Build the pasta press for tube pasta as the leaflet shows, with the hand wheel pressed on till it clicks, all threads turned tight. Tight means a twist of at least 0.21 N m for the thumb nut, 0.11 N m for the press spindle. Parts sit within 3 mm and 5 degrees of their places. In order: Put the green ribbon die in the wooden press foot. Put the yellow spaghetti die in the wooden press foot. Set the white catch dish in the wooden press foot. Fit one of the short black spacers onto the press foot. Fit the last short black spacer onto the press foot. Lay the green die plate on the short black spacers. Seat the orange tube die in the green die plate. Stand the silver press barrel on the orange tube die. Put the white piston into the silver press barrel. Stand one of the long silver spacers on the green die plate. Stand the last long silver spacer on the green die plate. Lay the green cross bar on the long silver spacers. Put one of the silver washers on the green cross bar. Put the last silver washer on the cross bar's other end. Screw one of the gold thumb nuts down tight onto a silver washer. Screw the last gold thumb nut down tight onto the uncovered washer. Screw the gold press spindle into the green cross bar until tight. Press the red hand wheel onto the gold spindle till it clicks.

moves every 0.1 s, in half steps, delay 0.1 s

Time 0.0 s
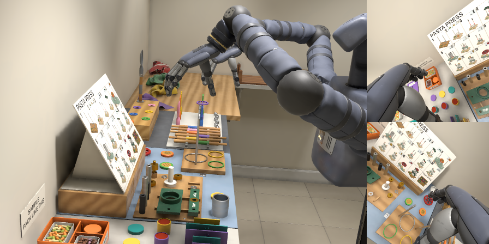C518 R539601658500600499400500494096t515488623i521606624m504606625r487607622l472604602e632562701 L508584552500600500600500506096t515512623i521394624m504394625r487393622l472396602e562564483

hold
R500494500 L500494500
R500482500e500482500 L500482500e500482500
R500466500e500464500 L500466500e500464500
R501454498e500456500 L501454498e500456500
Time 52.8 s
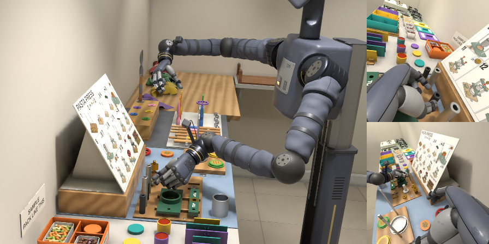C518 R494622710548574453430500429089t515495624i524599625m506599625r491540566l479539559e557590787 L485668588418558501502500600014t515474625i516433625m506457574r490460566l479461560e581639558

L482512501
L490506500
hold
hold
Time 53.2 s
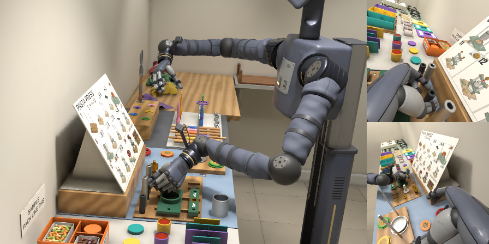C518 R494622710549573452430500429089t515495624i524599625m506599625r491540566l479539559e556590787 L480672588418558501502500600014t515474625i516433625m506457574r490460566l479461560e580641562

Lt500495500i500504500
Lt500494500i500505500
Li500505500
Lt500495500i500505500
Lt500495500i500506500
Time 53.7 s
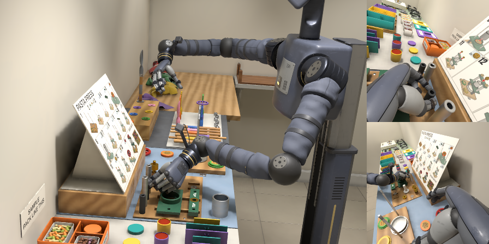C518 R494622710549573452430500429089t515495624i524599625m506599625r491540566l479539559e556590787 L480672588418558501502500600007t515469625i516437626m506457574r490460566l479461560e580641562

Lt500496499i500504499
Lt501491497i502509497m500500498r500500498l500500498
Lt501486495i502514495m500500497r500500497l501500497
L500496500t501485495i502513495m500500497r500500497
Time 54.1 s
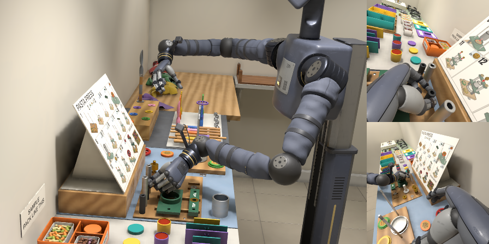C518 R494622710549573452430500429089t515495624i524599625m506599625r491540566l479539559e556590787 L480672588418558501502500600005t515468625i516439626m506456574r490460565l479461559e580641562

L500480500t501484495i502515495m500500497r500500497l501499497
L502462501m500500497r500500497
L506446502500502500500m500500497r500500497l500500498
L515436507500506500500m500500497r500500497l500500498e500480477
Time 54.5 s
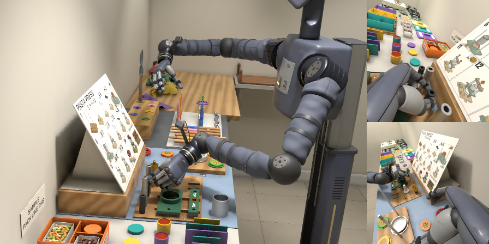C518 R494622710549573452430500429089t515495624i524599625m506599625r491540566l479539559e556590787 L480667588418558502502500600004t514467624i515440626m506456570r490460561l479460555e580640561

L533434523500514500500e509478469
L547436544500524500500t502484495m500500497r500499497l500499498e516482469
L551442559499528502500e513488477
L550446569500528500500m500500497l500499498e504492488
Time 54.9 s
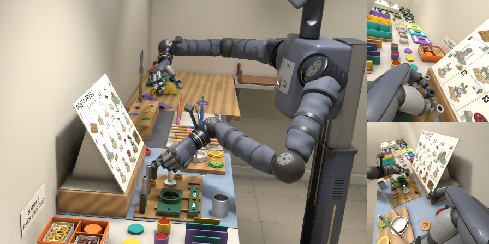C518 R494622710549573452430500429089t515495624i524599625m506599625r491540566l479539559e556590787 L487653594419558510513500599004t514467624i515440626m506456566r490460558l479460553e582636555

L546450575500528500500e497496498
L540452579502528501500m500499498r500499499l500499499e489498504
L539456580502528501500e483502512
L538458582500530500500e477504520
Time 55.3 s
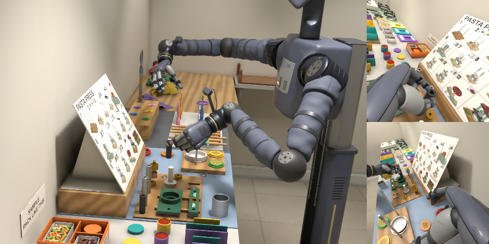C518 R494622710549573452430500429089t515495624i524599625m506599625r491540566l479539559e556590787 L497642611423557527533500594004t514467624i515440626m506456563r490459556l478459551e581635554

L536458585500530500500r499498499e471504525
L533458586500528500500e464504533
L532460587500528500500e462504539
L532460587500530500500e459502544
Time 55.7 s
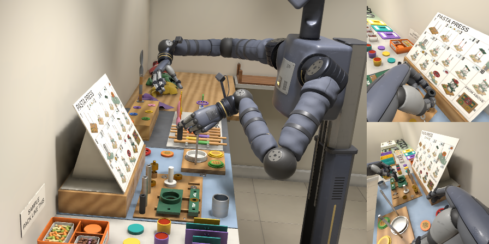C518 R494622710549573452430500429089t515495624i524599625m506599625r491540566l479539559e556590787 L506632630430557544553500585005t514467624i515440626m506455563r490457555l478458551e574636560

L532462587500530500500e456500547
L530464589500528500500e456498554
L528464592500528500500e455498559
L526464591502530501500e458494561
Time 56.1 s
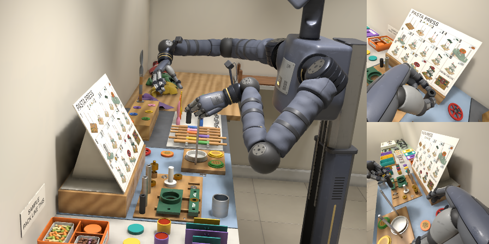C518 R494622710549573452430500429089t515495624i524599625m506599625r491540566l479539559e556590787 L513624650442557558570500571005t514467624i515440626m506455563r490457555l478458551e565636571

L528468592500530500500e460492562
L525470592500528500500e463490565
L525476589501526498500e469490564
L522484583501524498500e475492559
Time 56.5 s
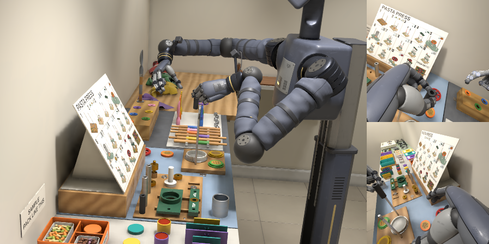C518 R494622710549573452430500429089t515495624i524599625m506599625r491540566l479539559e556590787 L519617671455557569584500554005t514467624i515440626m506455563r490457555l478458551e556635586

L517496561500514500500e486498545
L509506537e497502530
L505506516
L503502502502500501500
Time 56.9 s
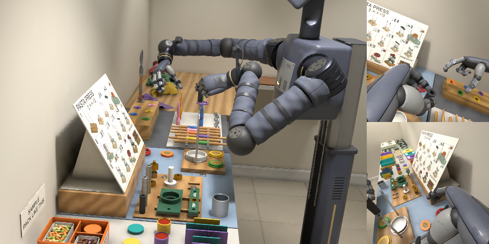C518 R494622710549573452430500429089t515495624i524599625m506599625r491540566l479539559e556590787 L523615686464558573590500544005t514467624i515440626m506455563r490457555l478458551e552634596

hold
hold
L500500497
L499502494501500498500
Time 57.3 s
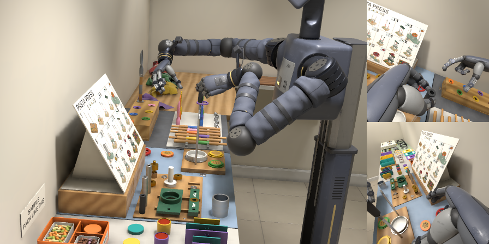C518 R494622710549573452430500429089t515495624i524599625m506599625r491540566l479539559e556590787 L523616686463557574590500544005t514467624i515440626m506455563r490457555l478458551e552634597

L499508494
L500514497
L500518500
L500518500
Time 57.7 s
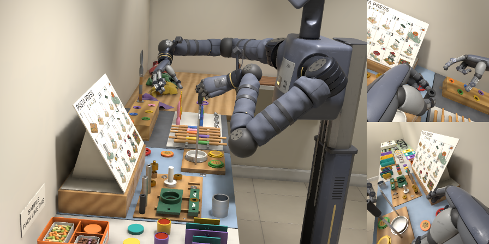C518 R494622710549573452430500429089t515495624i524599625m506599625r491540566l479539559e556590787 L523618685464557574590499544005t514467624i515440626m506455563r490457555l478458551e554635595

L500520500
L500520500
L500520500t503485495
L500516500e503502490
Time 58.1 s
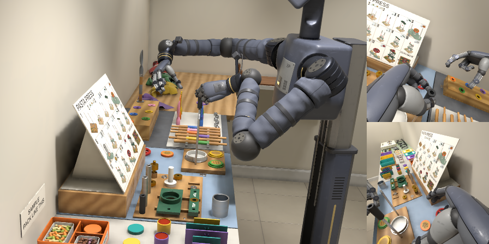C518 R494622710549573452430500429089t515495624i524599625m506599625r491540566l479539559e556590787 L523622685464557574590499545005t514467624i515440626m506455563r490457555l478458551e556637593

L501510498
hold
hold
hold
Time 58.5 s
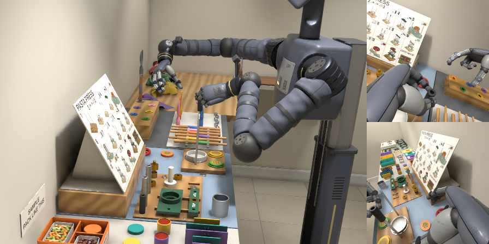C518 R494622710549573452430500429089t515495624i524599625m506599625r491540566l479539559e556590787 L523624685464557574590499544005t516467624i515440626m506455563r490457555l478458551e556638592

L500518500
L500538500
L500560500e525520477
L500576500e532520472
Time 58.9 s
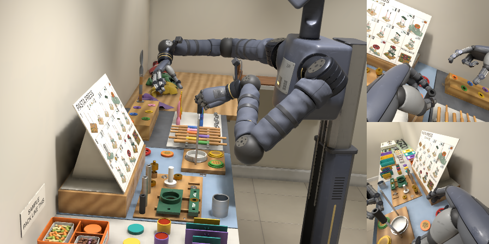C518 R494622710549573452430500429089t515495624i524599625m506599625r491540566l479539559e556590787 L523628685464557574590499544005t516467624i515440626m506455563r490457555l478458551e559639590

L501584498e536522472
L500584497e537522475
L498584499e533520480
L500584500e531518483
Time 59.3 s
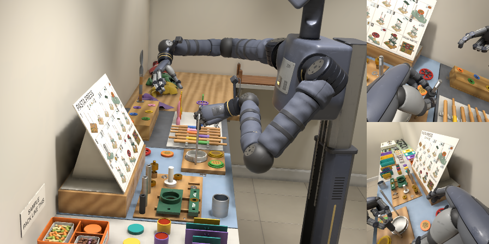C518 R494622710549573452430500429089t515495624i524599625m506599625r491540566l479539559e556590787 L523646685464557574590499544005t516467624i516440626m506455563r490457555l478458551e566644585

L501582498e530516488
L501574498e524514491
L500554500
L500534500
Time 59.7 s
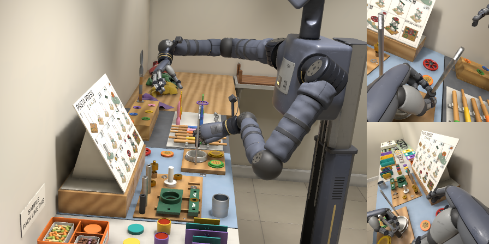C518 R494622710549573452430500429089t515495624i524599625m506599625r491540566l479539559e556590787 L523664685464557574590499544005t516467624i516440626m506455563r490457555l478458551e572648582

L500516500
hold
hold
L500498497t501488497i502511496
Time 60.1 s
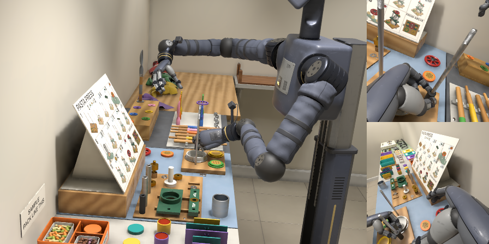C518 R494622710549573452430500429089t515495624i524599625m506599625r491540566l479539559e556590787 L523669685464557574590499544005t516467624i516440626m506455563r490457555l478458551e574649582

Lt500496499i501504499
L501498498t500501500i500499500
L504496495t500502500i499498500
L508488483t500503500i499497500
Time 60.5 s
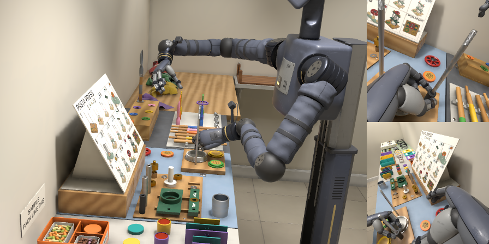C518 R494622710549573452430500429089t515495624i524599625m506599625r491540566l479539559e556590787 L523668685464557574590499544008t515469625i516439626m506455563r490457555l478458551e574649582

L515480471500498500500t500504500i499496500
L532472452500490500500t500504500i500495500m500502503r500502504l500502504e518496466
L545470431498480499500m500501503l500501503e531500463
L543484414497472498500m500501507r500502507l501502506e545506461
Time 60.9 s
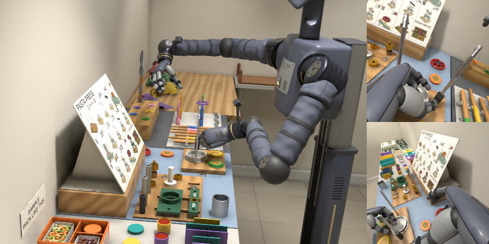C518 R493622710549573452430500429089t515495624i524599625m506599625r491540566l479539559e556590787 L527664678461557573588499547013t515473625i515435626m506456563r490457556l478459552e577648577

L531502403497466498500m500500505r500500504l501500503e552506459
L511510397497464498500r500500502l500500503e547498458
L492510396497462498500m500500502r500500502l500500502e537490458
L478508397497462498500m500500502e526486462
